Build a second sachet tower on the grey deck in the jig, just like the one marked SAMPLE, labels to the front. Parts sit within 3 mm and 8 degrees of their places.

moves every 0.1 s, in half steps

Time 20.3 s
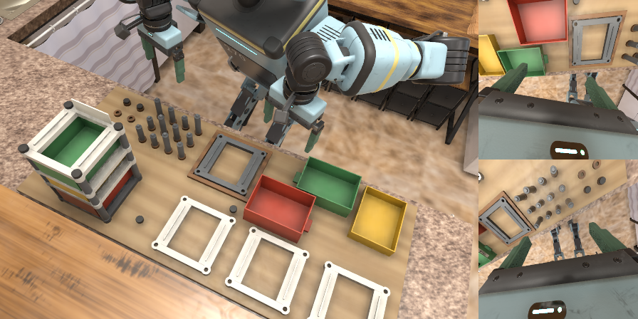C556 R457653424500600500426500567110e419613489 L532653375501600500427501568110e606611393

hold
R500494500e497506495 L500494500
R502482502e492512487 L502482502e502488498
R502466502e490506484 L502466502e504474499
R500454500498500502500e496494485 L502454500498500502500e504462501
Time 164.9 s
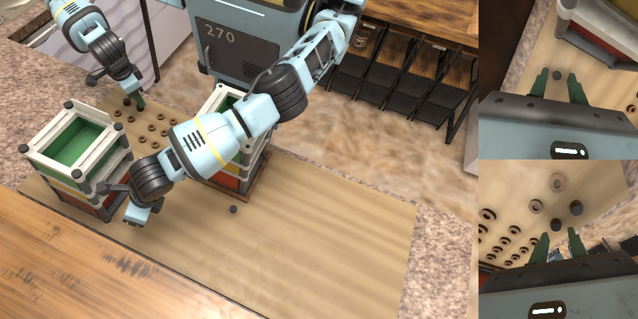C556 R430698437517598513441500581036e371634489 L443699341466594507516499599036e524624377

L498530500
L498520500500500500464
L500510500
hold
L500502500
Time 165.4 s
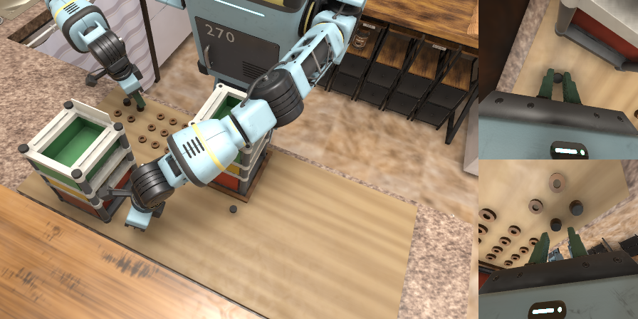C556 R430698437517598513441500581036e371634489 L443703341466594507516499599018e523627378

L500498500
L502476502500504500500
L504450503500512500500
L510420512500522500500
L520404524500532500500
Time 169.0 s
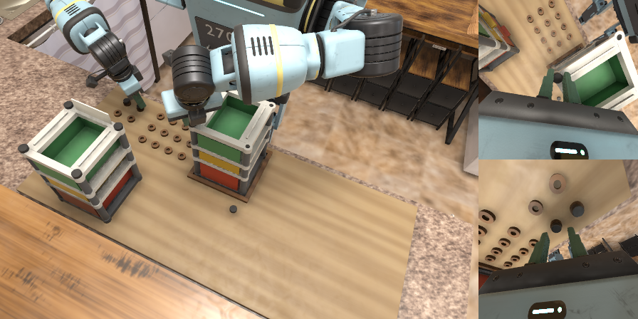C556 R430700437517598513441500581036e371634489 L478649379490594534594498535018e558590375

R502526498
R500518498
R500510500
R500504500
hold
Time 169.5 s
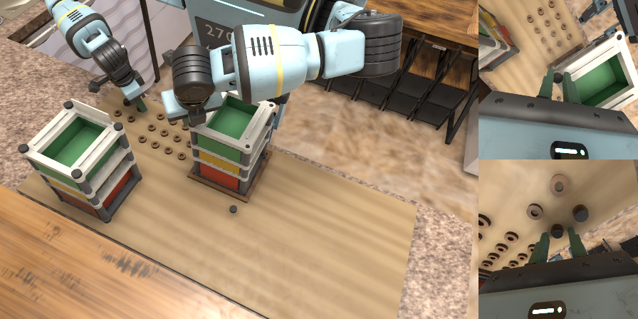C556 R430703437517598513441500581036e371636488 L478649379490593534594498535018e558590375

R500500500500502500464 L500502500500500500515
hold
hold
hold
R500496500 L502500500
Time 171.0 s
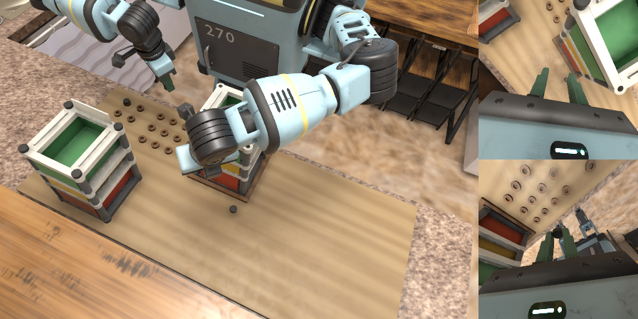C556 R460667424517598512442500581018e382620459 L488660354489593534594499535036e560600370

R583434465e561452427 L576570484
R583436465 L564580492
R583436465 L549590498500500502500
R585438463 L535598498
R585442463 L520600499e510540491
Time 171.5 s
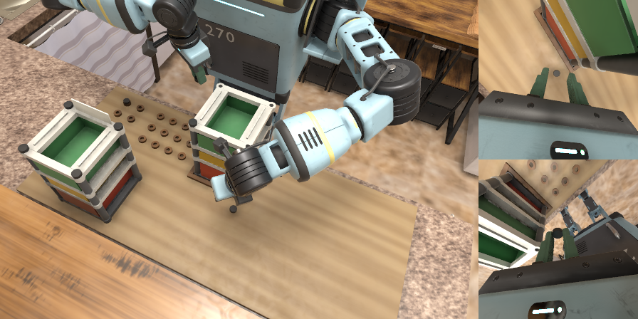C556 R483650415517598513442500581018e401608441 L502684352488593534594500535036e574610368

R579452466 L512594500e497536493
R559476475500500500500 L506572501
R539496484 L502548500
R520506491 L500526500
hold
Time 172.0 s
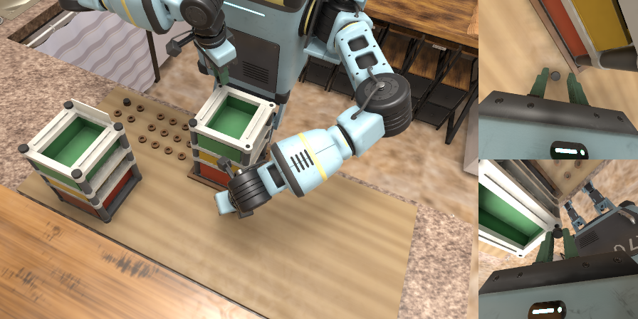C556 R494646410517598513442499581018e415603433 L504698352488593534594499535036e573617366

hold
L500500500
R498502500
R500510500
R500516500
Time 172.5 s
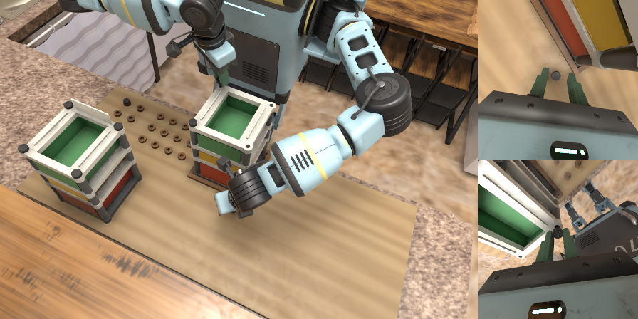C556 R494647410517598513442500581018e414604433 L504698352488593534594500535036e573617366

R500516500
R500514500
R500512500
R500510500
R500506500
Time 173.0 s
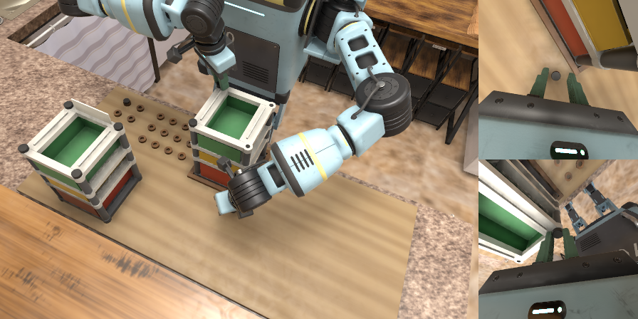C556 R494650410517598513442500581018e414606433 L504698352488593534594500535036e573617366

hold
hold
L498514500
L496524497
L496526497
L498518500
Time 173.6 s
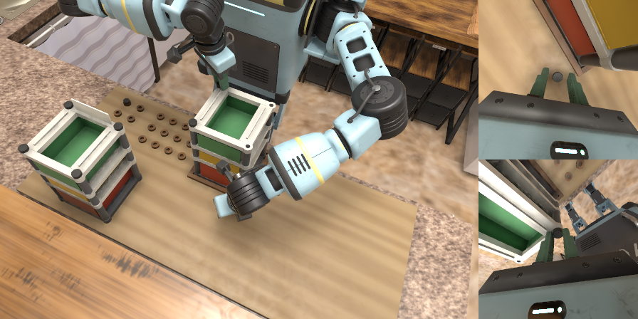C556 R494650410517598513442500581018e414606433 L503702352488593534594500535036e572619366

L500510500
hold
hold
R500502500500500500515 L500500500498500500464
hold
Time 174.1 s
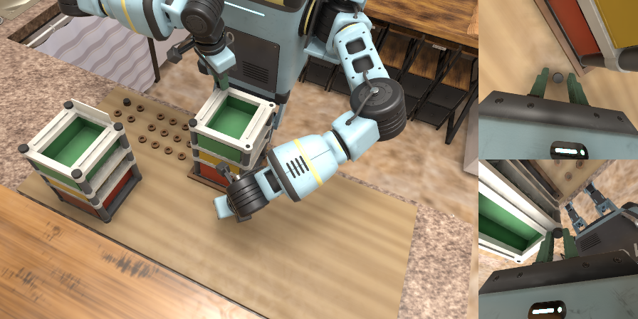C556 R494650410517598513442500581019e414606433 L503703352488593533594500535032e572620366

hold
hold
R500500498 L500496500
R498484500 L500476500
R495466503 L500448498
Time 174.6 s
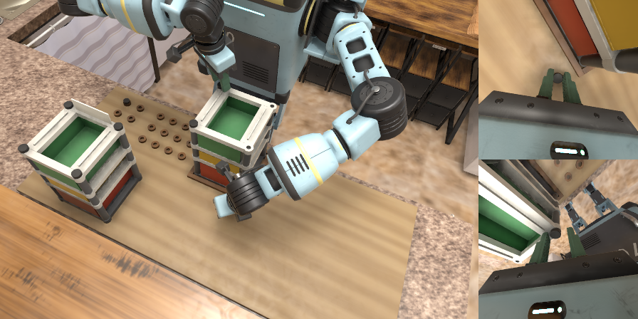C556 R494649410517598513442500581033e414605433 L503702352488594533594500535018e572619366

R476468512502502498500e479482519 L502418500
R452486520503504496500 L502400502
R430512529503506494500 L499390504502500500500
R417532535503506494503 L501388504
R413548536505506493500 L503390507e512446516
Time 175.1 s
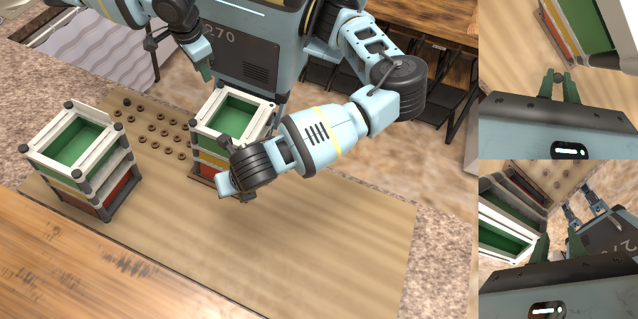C556 R480648416521597514445500583036e400608442 L504675352487593533594500535018e577607369

R417552535505508493500 L505390509500500500500
R419554535505508493500e427544573 L506392513
R419554535505508493500e434542580 L509396520
R420556533505508493500e442546584 L515426533
R421558534506508491500e447546589 L519456542
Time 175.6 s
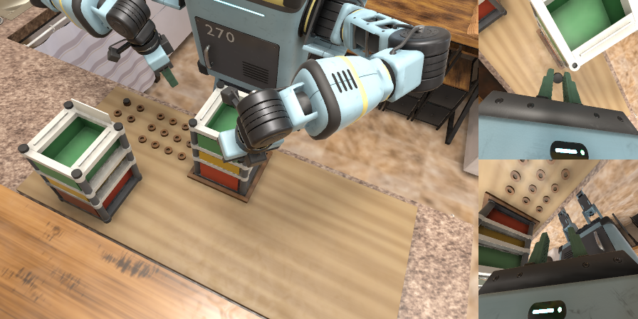C556 R458662425530594516451500587036e380621462 L506648357487594533594500535018e581594374

R421558534506508491500 L521480544
R421558534505508493500 L518494539
R421556534505508493500 L510500524
R421558534505508493500
R422562532503508492500
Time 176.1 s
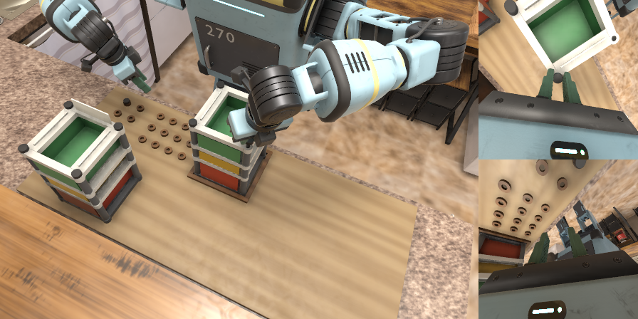C556 R437678434539590518458500591036e371631488 L510646365487594533594500535018e587593376

R424562532503508492500 L500500500
R428564531503506494500
R439562526503506494500e499508553
R459552518
R476540510500502498500
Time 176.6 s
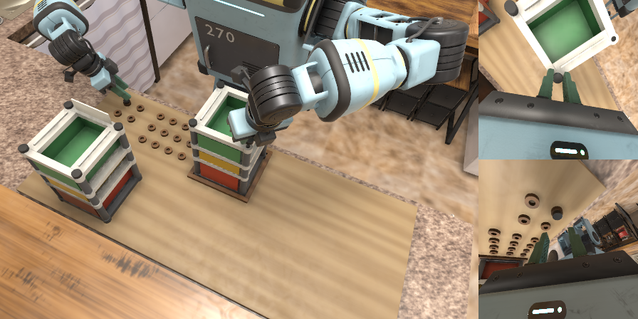C556 R420694441545587517464500593036e370635504 L509646365487594533594500535018e587592376

R489522504
hold
hold
hold
L498504500
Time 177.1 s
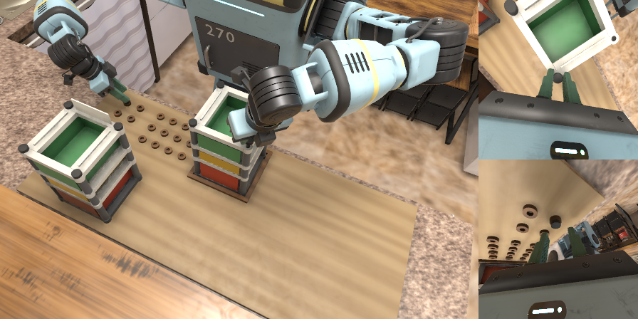C556 R418697442546587517464500593036e370636505 L509646365487594533594500535018e587592376

L498510500
L498512500
L500510500
L500508500
L500510500
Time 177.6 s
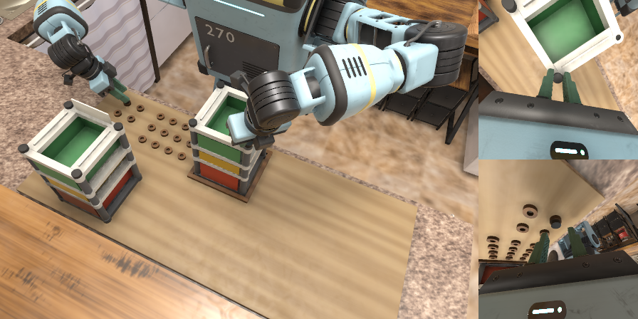C556 R418697442546587517464500593036e370636505 L509648365487594533594500535018e587593376

L500510500
L500510500
L500506500
hold
hold
R500516500
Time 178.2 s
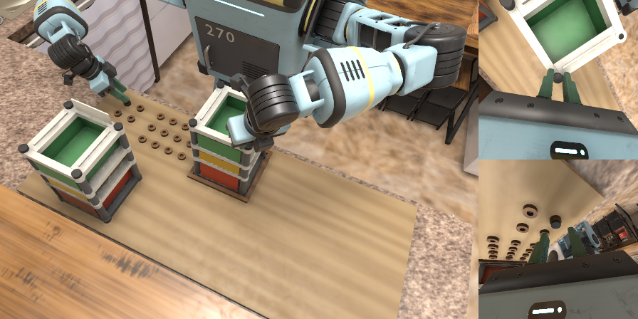C556 R418697442546587517464500593036e370636505 L509650365487594533594500535018e587594375

R500528500
R500528500
R500520500500500500464 L500502500500500500515
R500510500
hold
